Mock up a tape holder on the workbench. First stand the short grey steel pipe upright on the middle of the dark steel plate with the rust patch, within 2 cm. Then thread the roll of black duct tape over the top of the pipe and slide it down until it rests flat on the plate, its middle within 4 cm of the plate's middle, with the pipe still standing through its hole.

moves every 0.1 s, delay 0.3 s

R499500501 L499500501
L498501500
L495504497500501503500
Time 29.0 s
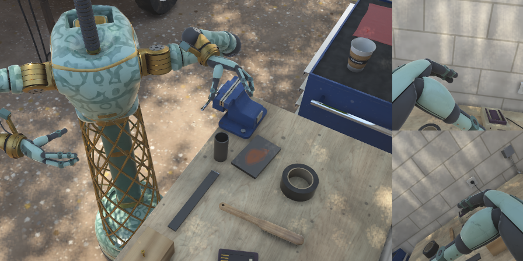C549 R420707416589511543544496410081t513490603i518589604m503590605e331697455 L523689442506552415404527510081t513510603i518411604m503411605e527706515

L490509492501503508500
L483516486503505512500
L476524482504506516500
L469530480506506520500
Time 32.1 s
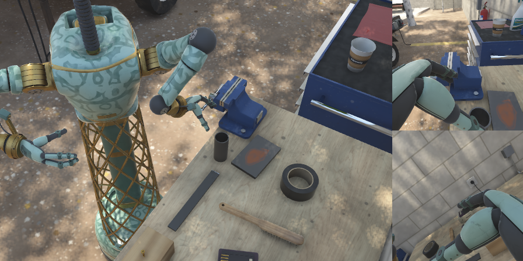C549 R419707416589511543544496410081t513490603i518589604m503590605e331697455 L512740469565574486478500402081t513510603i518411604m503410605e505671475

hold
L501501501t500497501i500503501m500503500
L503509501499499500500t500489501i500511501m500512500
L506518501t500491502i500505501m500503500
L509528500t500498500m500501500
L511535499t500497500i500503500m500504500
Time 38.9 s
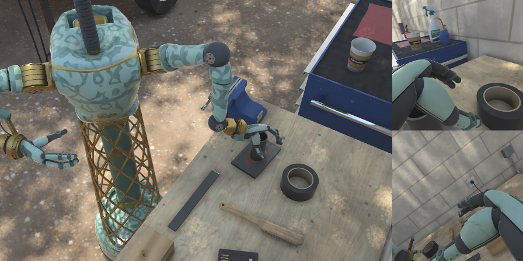C549 R420707415590511543544496410081t513490603i518589604m503590605e331697455 L563761447554573457423522441059t513497605i518425606m503425605e515687471

L508507487503505497500
L503504494501503498500
L501501499
hold
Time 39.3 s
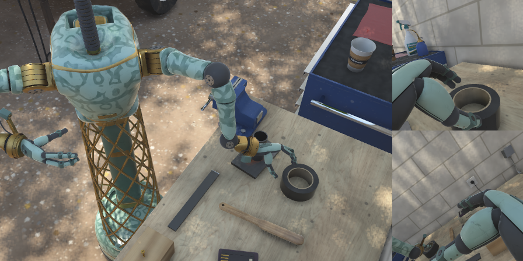C549 R420707416590511543544496410081t513490603i518589604m503590605e331697455 L570766436553572455417532454059t513497605i518425606m503425605e515696466

hold
hold
hold
L499499501
L499498501
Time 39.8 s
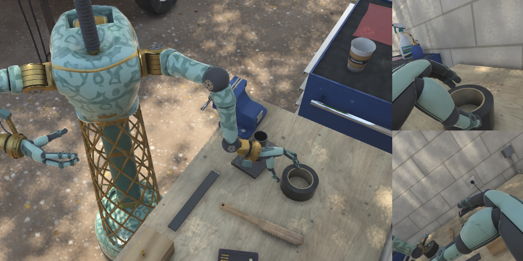C549 R420707416589511543544496410081t513490603i518589604m503590605e331697455 L571767435553572455417533455059t513497605i518425606m503425605e515697465

hold
L499499502
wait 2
L501509499t500492500i500504500m500505500
L503519496t500490500
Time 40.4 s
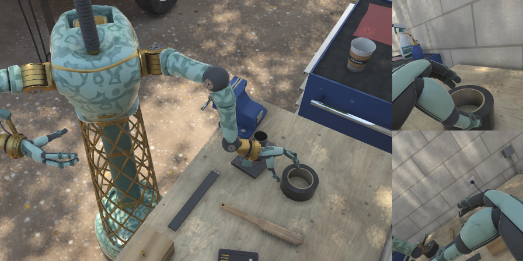C549 R420707416589511543544496410081t513490603i518589604m503590605e331697455 L571767435553572455417533455059t513497605i518425606m503425605e515696466

L503524494t500496500i500504500m500505500
L503524495t500496500i500504500m500505500
L501521498i500505500m500505500
L500516499t499500500i500501500m501500500
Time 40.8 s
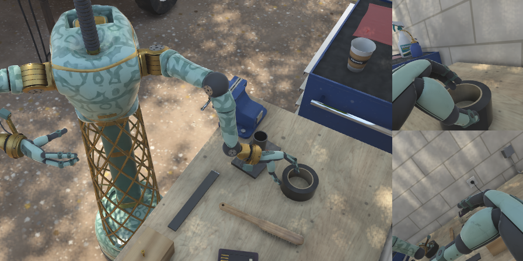C549 R420707416590511543544496410081t513490603i518589604m503590605e331697455 L572772434553572455417533455048t513490605i518429606m503429605e515701464

L499508501t500495499i500504499m500502499
Lt500499500i500502500m500501500
Lt500494500i500505500m500503500
Lt500501500i500500501m500501500
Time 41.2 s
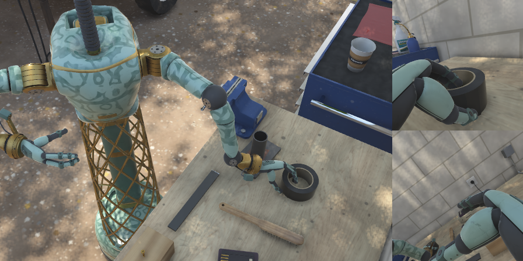C549 R420707416589511543544496410081t513490603i518589604m503590605e331697455 L573781432553572455417533455042t513488605i518433605m504433605e513711462

Lt500497500i500503500m500503500
Lt500496500i500506500m500505500
hold
L499499501t500496500i500506500m500504500
Lt500496500i500506500m500504500
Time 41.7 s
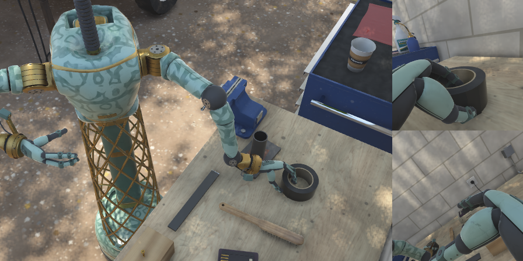C549 R420707416589511543544496410081t513490603i518589604m503590605e331697455 L573781432553572455417533455035t513484605i518437606m503436605e513711462

Lt500496500i500506500m500504500
Lt500495500i500506500m500504500
Lt500495500i500501500m500505501
Lt499500499m500504500
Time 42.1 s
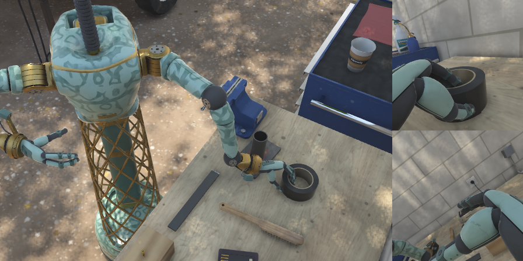C549 R420707416589511543544496410081t513490603i518589604m503590605e331697455 L573781432553572455417533455025t513480605i518444606m504441605e513711462

Lt499501500m500505500
Lm500506500
Lm500505500
Lt500498499i500503499m500501499
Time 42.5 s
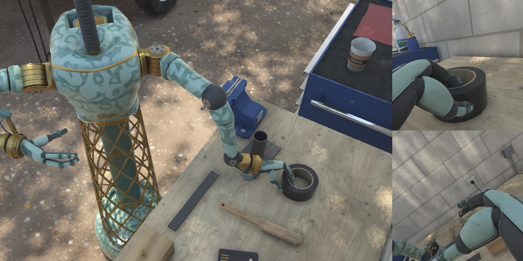C549 R420707416589511543544496410081t513490603i518589604m503590605e331697455 L573781432553572455417533455018t513477605i518446606m504447605e513711462

Lt501490498i500508498m500502498
Lt501483495i499511496m500504497
Lt501483495m500505498
Li499511496
Lt501484495m500505498
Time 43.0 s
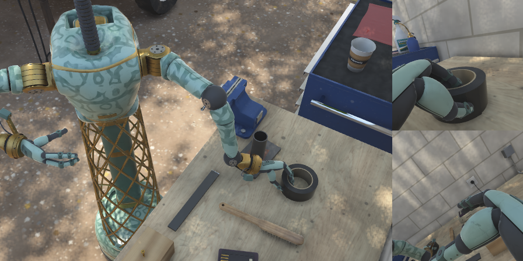C549 R420707416589511543544496410081t513490603i518589604m503590605e331697455 L573781432553572455417533455014t513476604i517448605m503451605e513711462

hold
Lt501483495
Li500512496m501506498
L499497501
L498488502500499500500t501482494
L497476503500498500500t501481493i500513495m500506497
L495462504500497499500t501479492i500515494
L493450506500496499500t501480493
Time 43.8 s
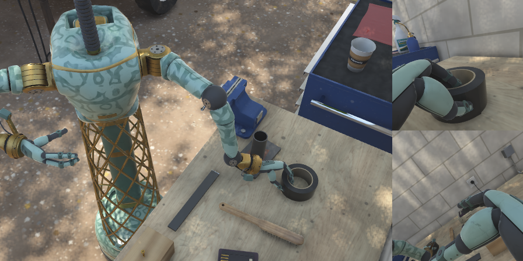C549 R420707416589511543544496410081t513490603i518589604m503590605e331697455 L573780432553572455417533455013t513476604i517448605m504451605e514709462

L490445508500495499500t500480493m500507496
L487447510500495500500
L479455517501494500500
L470465526501492499500
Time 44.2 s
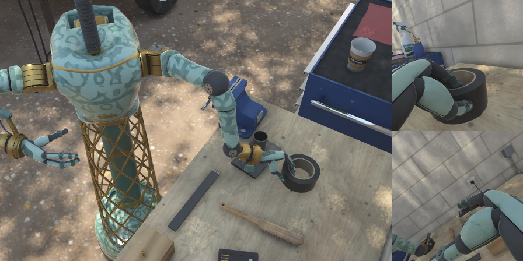C549 R420707416589511543544496410081t513490603i518589604m503590605e331697456 L571763434555572457419533451013t514475604i517448605m503451605e513691467

L463480532500492499500
L459493534500493499500
L461500533500493499500
L466502529501494499500
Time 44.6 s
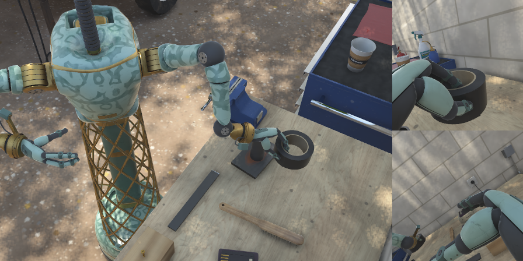C549 R420707416589511543544496410081t513490603i518589604m503590605e331697455 L563747441558572462423532445013t513475604i517448605m503451605e510678472

L474503522501495500500
L483502515
L492501508
L497500503500499500500
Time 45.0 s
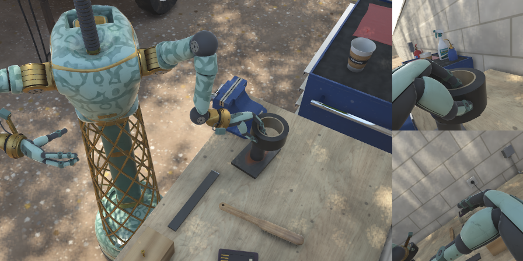C549 R420707416589511543544496410081t513490603i518589604m503590605e331697455 L545745456562572468430533437013t513475604i517448605m503451605e505673473

L499500502
hold
L499500501501500499500
hold
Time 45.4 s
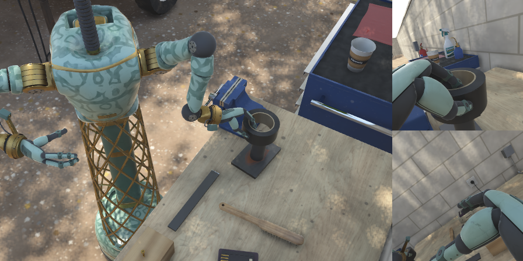C549 R420707416589511543544496410081t513490603i518589604m503590605e331697455 L542745458562572470431533435013t513475604i517448605m503451605e505673473

L499504501
L499511501499500499500t499480493
L499518501
L499521501499500499500
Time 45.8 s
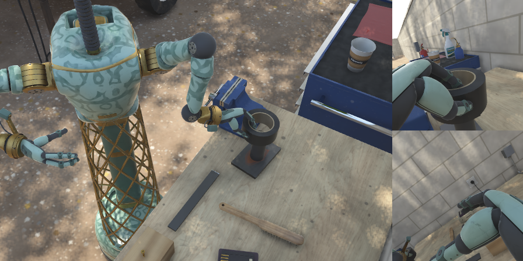C549 R420707416589511543544496410081t513490603i518589604m503590605e331697455 L542746458563572470431533436013t513475604i517448605m503451605e505673472

L499524500498500499500
L498527500
L498530501
L497533501
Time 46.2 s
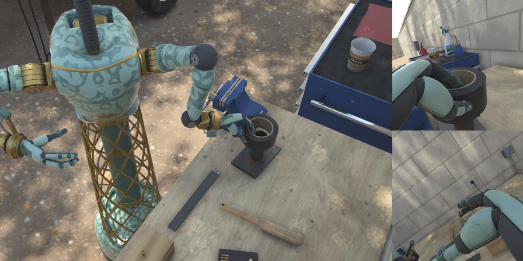C549 R420707416590511543544496410081t513490603i518589604m503590605e331697455 L542754458564570469432533435013t512475604i517448605m503451605e507683465

L497532501
L498529501
L498522500
L497515500
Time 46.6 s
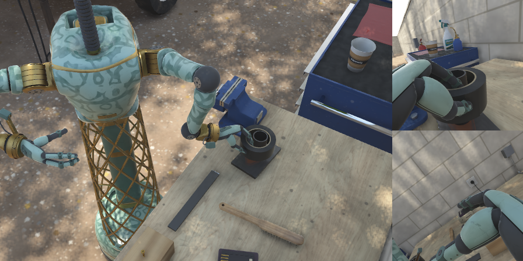C549 R420707416590511543544496410081t513490603i518589604m503590605e331697455 L542768458564570468432533434013t512475604i517448605m503451605e508697458

L498508501
L499503502
L499501501
hold
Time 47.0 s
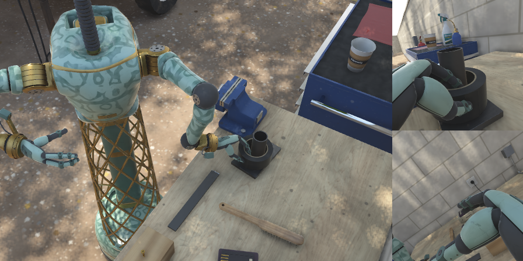C549 R420707416589511543544496410081t513490603i518589604m503590605e331697455 L541777457564570468432533434013t512475604i517448605m503451605e507704456

hold
L500500501
L500500501
hold
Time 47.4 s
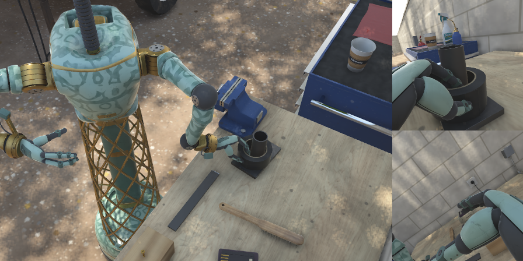C549 R419707416589511543544496410081t513490603i518589604m503590605e331697455 L541777458564570468432533434013t512475604i517448605m503451605e507705456

hold
Lt499488496i500509497m501504498
Lt500498500i500502500m500501500
Lt500501500i500499500m500499500
Lt500503500i500498500m499498500
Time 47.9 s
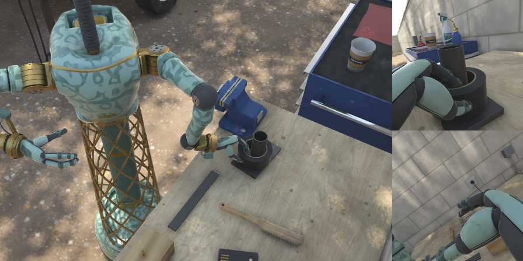C549 R419707416589511543544496410081t513490603i518589604m503590605e331697455 L541777458564570468432533434013t512475604i517448605m503451605e507705456

Lt500503500i500497500m500497500
Lt500503500
L500500501m500497500
Lt500501500m500496500
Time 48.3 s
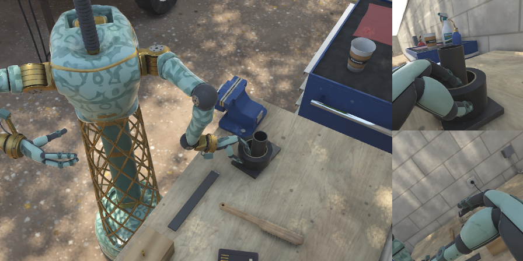C549 R419707416590511543544496410081t513490603i518589604m503590605e331697455 L541777458564570468432533434017t513477604i518446606m503449606e507705456

Lt500499500
Lt500499500
L500497501
L500489501
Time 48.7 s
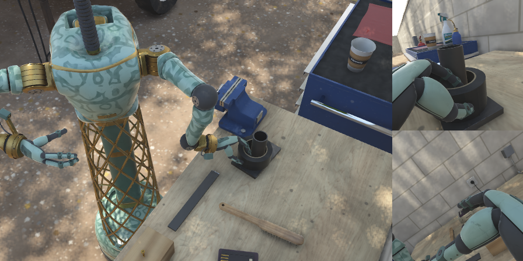C549 R419707416589511543544496410081t513490603i518589604m503590605e331697455 L541778457564570469432533435023t513479604i518443606m503444606e507705456

L499480500
L496472498
L493472497
L492479496
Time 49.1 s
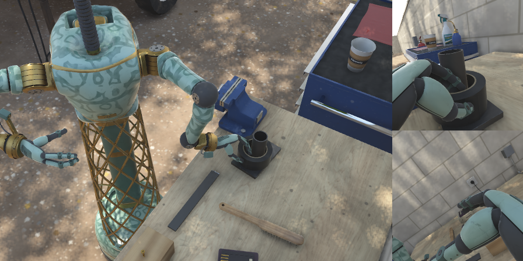C549 R420707416589511543544496410081t513490603i518589604m503590605e331697455 L541774457564570468432533435022t513478604i518443606m503443606e507702457

L494488496
L497495499
hold
hold
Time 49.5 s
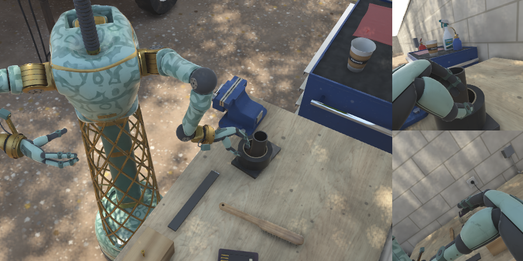C549 R419707416589511543544496410081t513490603i518589604m503590605e331697455 L537763455564570468432533435022t513478604i518443606m503443606e505691459

hold
hold
L500500501
L500501501
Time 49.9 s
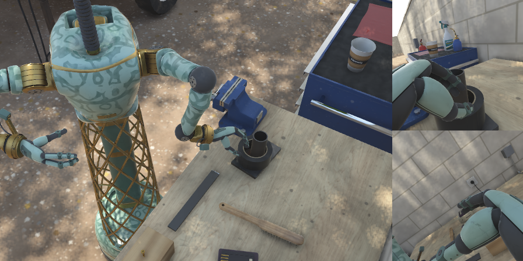C549 R420707416589511543544496410081t513490603i518589604m503590605e331697455 L537763455564570468432533435022t513478604i518443606m503443606e505691459

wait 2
L501500501
hold
Lt500502500i500498499m500498499
L497493501t500510500i500489499m500490499
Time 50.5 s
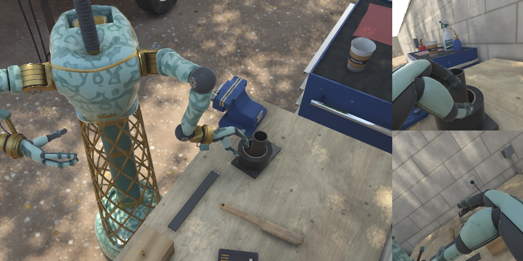C549 R419707416589511543544496410081t513490603i518589604m503590605e331697455 L537763455564570468432533435022t513478604i518443606m503443606e505691459

L493484500t500519500i500481500m500482500
L487473499t500524500i500476500m501478501
L483464498t500523499i500478499m501477500
L482461497
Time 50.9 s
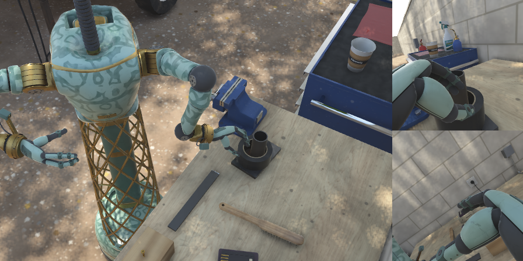C549 R420707416589511543544496410081t513490603i518589604m503590605e331697455 L537761455564570468432533435034t513484604i518437605m503437605e505690459

L484465498m500492499
L488473498
L493482499t500501500
L497491500
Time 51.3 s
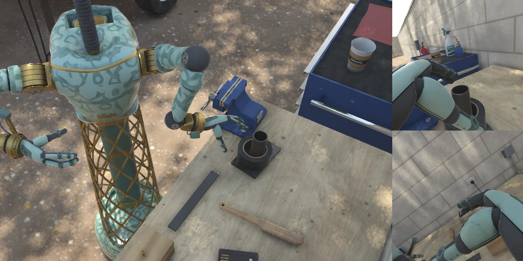C549 R419707416589511543544496410081t513490603i518589604m503590605e331697455 L529746453564570468432533435081t513509604i518411604m504412605e501677464

hold
hold
hold
hold
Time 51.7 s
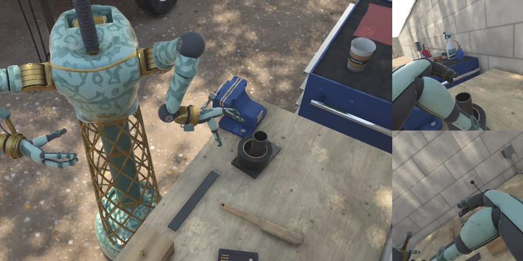C549 R419707416589511543544496410081t513490603i518589604m503590605e331697455 L526739452564570468432533435081t513511603i518411604m504411605e498670469

hold
hold
hold
hold
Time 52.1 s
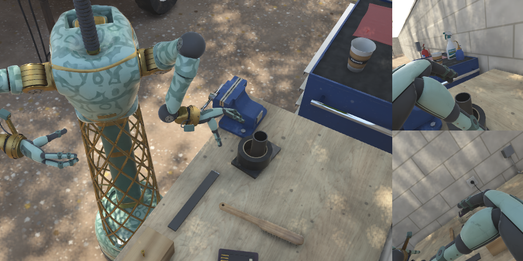C549 R419707416589511543544496410081t513490603i518589604m503590605e331697455 L527739452564570468432533435081t513510603i518411604m504411605e498670469

hold
hold
hold
hold
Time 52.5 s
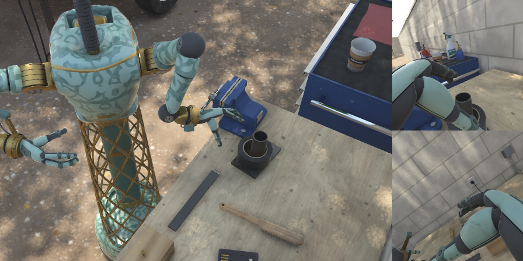C549 R419707416589511543544496410081t513490603i518589604m503590605e331697455 L526739452564570468432533435081t513510603i518411604m504411605e498670469

done
